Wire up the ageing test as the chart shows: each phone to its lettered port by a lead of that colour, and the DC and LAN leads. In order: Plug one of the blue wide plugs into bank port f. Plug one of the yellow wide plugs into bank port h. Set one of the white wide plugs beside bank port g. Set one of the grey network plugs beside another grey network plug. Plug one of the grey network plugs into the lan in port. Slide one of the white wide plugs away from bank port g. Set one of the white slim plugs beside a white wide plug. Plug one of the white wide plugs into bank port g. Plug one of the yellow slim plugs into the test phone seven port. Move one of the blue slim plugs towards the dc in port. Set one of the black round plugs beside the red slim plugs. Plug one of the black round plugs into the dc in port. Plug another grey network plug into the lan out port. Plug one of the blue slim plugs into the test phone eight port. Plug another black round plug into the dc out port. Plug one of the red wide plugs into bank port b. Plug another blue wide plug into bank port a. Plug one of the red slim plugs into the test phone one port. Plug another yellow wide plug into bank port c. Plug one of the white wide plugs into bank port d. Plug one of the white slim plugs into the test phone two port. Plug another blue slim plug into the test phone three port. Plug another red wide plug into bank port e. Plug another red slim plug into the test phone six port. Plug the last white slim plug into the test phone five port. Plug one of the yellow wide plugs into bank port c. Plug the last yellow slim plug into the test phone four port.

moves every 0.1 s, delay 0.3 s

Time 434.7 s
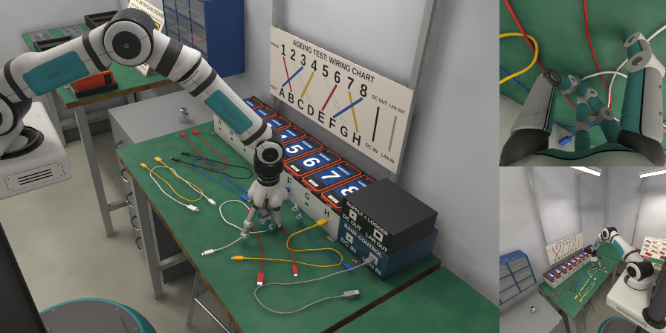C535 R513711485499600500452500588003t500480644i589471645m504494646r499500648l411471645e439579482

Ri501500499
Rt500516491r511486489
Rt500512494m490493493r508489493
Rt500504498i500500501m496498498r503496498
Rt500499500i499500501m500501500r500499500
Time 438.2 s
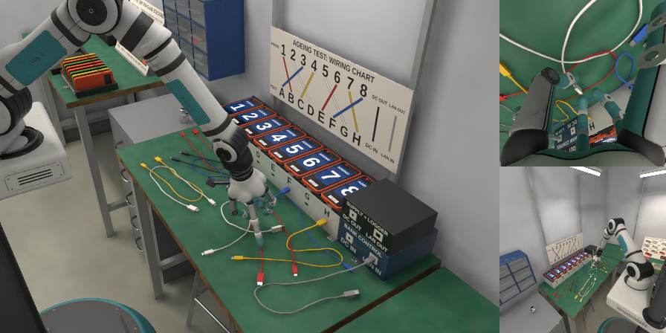C535 R505700485525595516591471529032t500475646i613463629m514519646r486519647l389464631e427559477

R499499503513531503500
R500499503513531503500
R501499503513530503500
R501499502514530504500
R501500502514530504500
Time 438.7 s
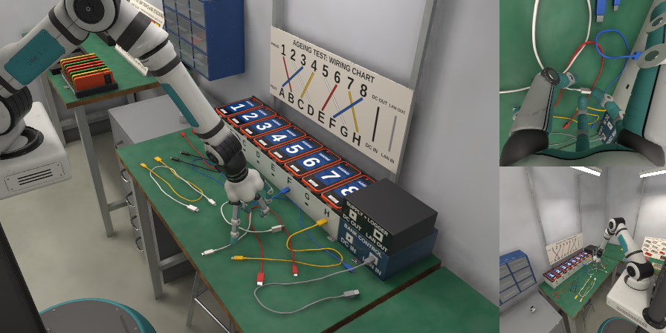C535 R505700487532593521591476466032t500475646i613463629m514519646r486519647l389464631e426558476

R502500502514530504500
R503499501515530504500
R503499500516530504500
R503500499516530505500
R503501498516530505500
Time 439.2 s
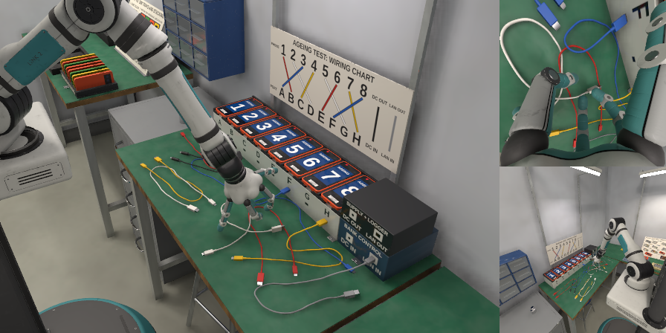C535 R506700489537590524562495422032t500475646i613463629m514519646r486519647l389464631e427559476

R504501498517529505500
R503501497517529505500
R503501496518529505500
R503502496518529505500
R503503495518529505500
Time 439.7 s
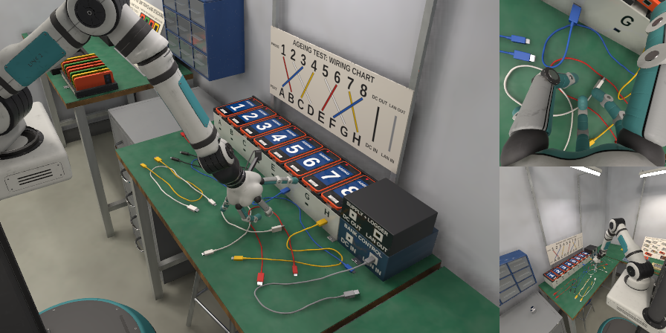C535 R509700488545585527504529404032t500475646i613463629m514519646r486519647l389464631e428560475

R502503494519528505500
R502503494519527505500
R502503494518525505500
R501503495514519504500
R500502497509512502500
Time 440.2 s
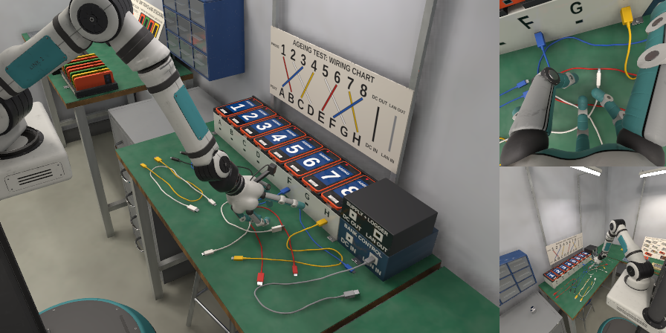C535 R511702486552580529453556432032t500475646i613463629m514519646r486519647l389464631e429562472

R499500499505506500500
hold
hold
hold
R496495498499499500500
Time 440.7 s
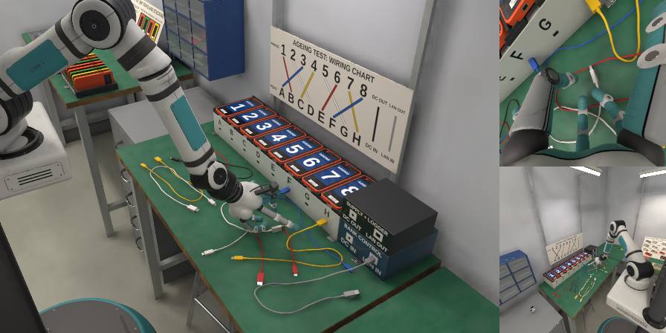C535 R512704484556577531433564463032t500475646i613463629m514519646r486519647l389464631e431565470

R493490496497497501500
R487487492493493502500
R482488489489489502500
R478493485485483503500t500501500
R475498484482479505500
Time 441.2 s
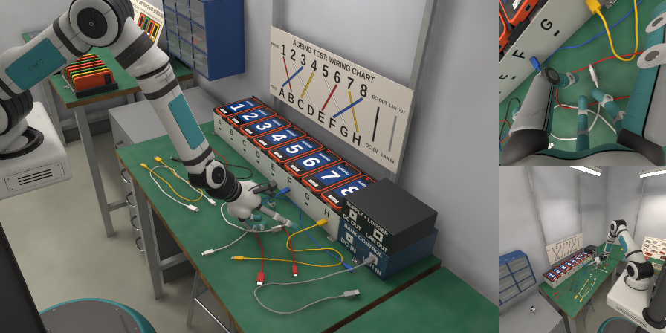C535 R511702483556577530433563461032t500475646i613463629m514519646r486519647l389464631e429563470

R474500483482476505500
R474500483482474505500
R473501483483474505500m500499500r500499500
R474501483485474505500t500501500
R474501483486474506500t500502499i500500501m499498499r501498499l499499499
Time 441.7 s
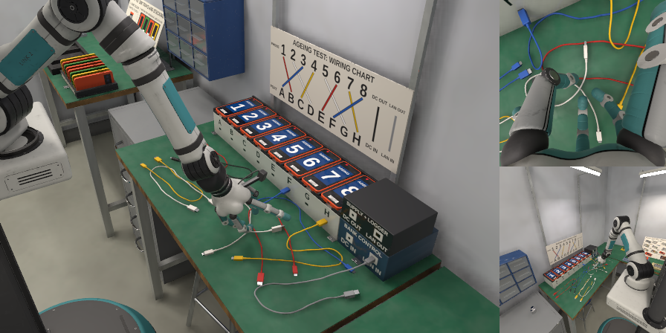C535 R499699475542588524449544426032t500476646i613463629m514519646r486519647l389464631e423555469

R475501483487474506500t500501500m499500500r501500500l498499498
R474501484488473507500
R473502484488473509500t500499501m500501501l499500499
R475501484489474510500t500501500i501500499m500499500r501499500
R477501485490475510500t500505498i499500500m498496498r502496498l502501501
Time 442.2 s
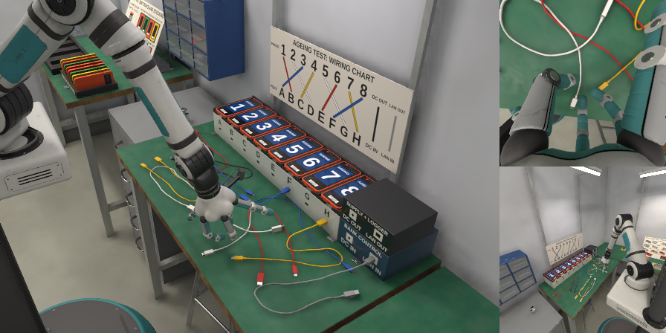C535 R485700466524596514490516402029t500478646i613463629m513518646r486518646l388463630e419552467

R482500488493480509500t500501500i502499498m500499500r500499500l500500499
R487500492495486507500i504499496l499500499
R492500495497492504500i504499496
hold
Rt500499500i503499497
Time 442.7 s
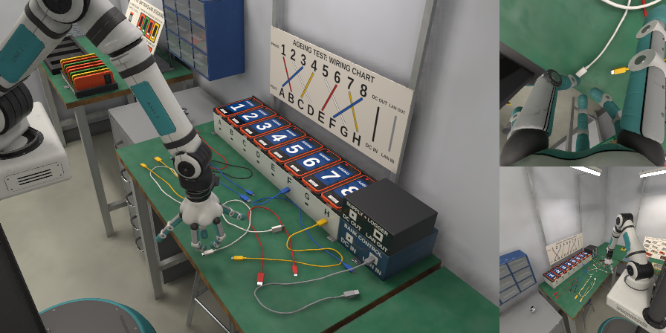C535 R472701458504600502534501406025t500480646i609464633m512517646r488517646l389464630e419551467

hold
hold
R501502502
R503505505500501500500i502499498
R506509508500502500500
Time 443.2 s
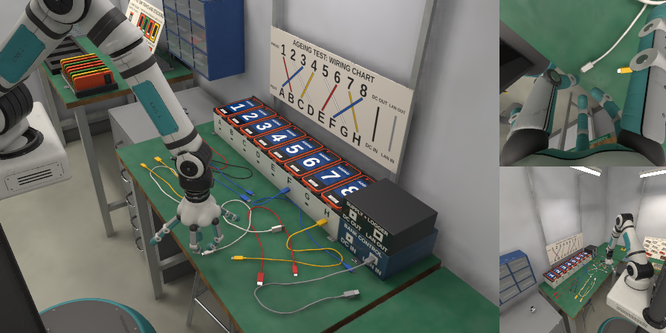C535 R470701457500600500540500408028t500478647i611464631m513518647r487518646l387464629e419551467

R508512509500502500500
R507514508500502500500i500500499
R504514506
R501512503
R500510501
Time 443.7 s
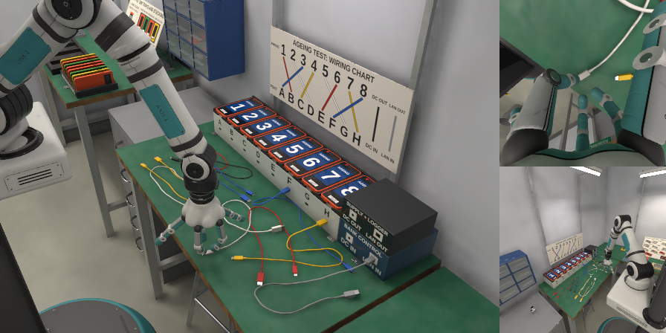C535 R473705460500600500538500408028t500478647i613463629m513518647r487518646l387464629e422555468

R499507500i502499498
R499504500i502499498
hold
Ri504499496
Rt500501500m499499500r501499500
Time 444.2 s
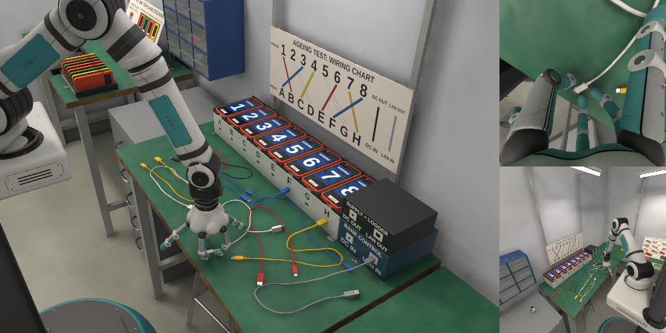C535 R475712461500600500537500407028t500478647i609464633m513518647r487518646l387464629e427560469

Rt500505500m497496500r503496500
hold
Rt500505500m497496500r503496500
Rt500505500m497496500r503496500
Rt500505500m497496500r503496500
Rt500505500m497496500r503496500
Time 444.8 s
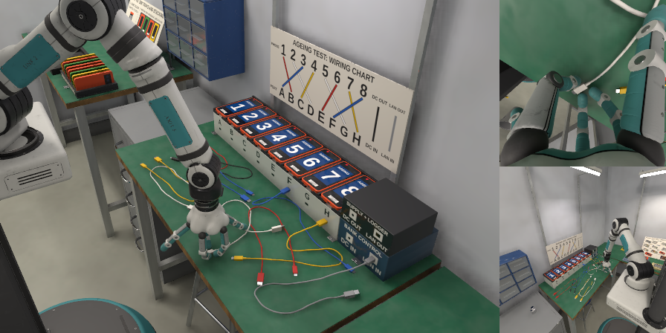C535 R475712461500600500537500407020t500482646i609464633m511515647r489514647l387464629e427560469

R499501500t500501500m497496500r503496500
Rt500504498m498497498r502497498
Rt500511493i501500499m494492494r506492494l504501504
Rt500518488i498501502m491488490r509488490l506502505
Rt500518488i496502504m491487490r510487490l506502505
Rt500514491i495501504m493490492r507489492l506502505
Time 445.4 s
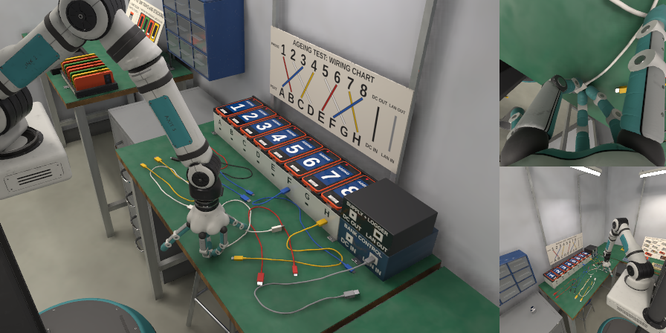C535 R475712461500600500537500407011t500486647i609464633m508510647r492511647l387464629e427560469

Rt500509495m496493495r505492495l506502505
Rt500503499i499500501m497497498r503496497l506502505
Rm497496498l505501503
Rt500505497i501500499m496496497r504495496l502500501
R498501500m496495496r505494496l501500501
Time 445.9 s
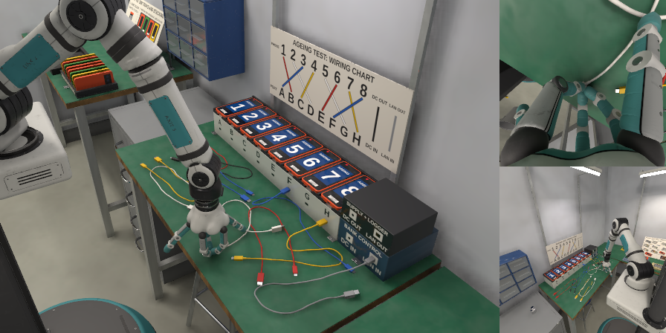C535 R475712461500600500537500407002t500493643i604466637m506508644r494508645l395466636e427560469

R498497500t500506497m495494496l503501501
R498491500t500507496r506493495l502501501
R500479503t500508495i502499498m494494495r506493495
R502467506t500509494m494493494r506492494l502501501
R504458510i502500499m493493494r507492494l504501502
